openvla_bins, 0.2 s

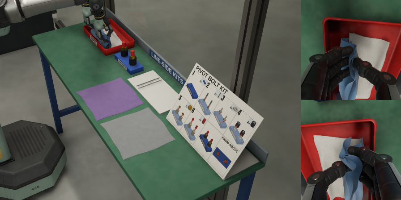R -255 -355 2224, 15 70 70, -85 45 -26, 0, tips 0 -8 143, 23 4 144, 0 9 148, -23 2 144. L -343 -455 2343, 14 70 70, 84 -45 28, 2, tips 0 12 144, 23 -5 145, 0 -8 147, -23 -2 145. Base. Camera 1224, 0 -77 -64

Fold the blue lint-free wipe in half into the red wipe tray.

130 130 131 128 128 128 0 128 128 128 128 128 128 128 128 128 128 128 128 130 130 131 128 128 128 0 128 128 128 128 128 128 128 128 128 128 128 128 128 128 128
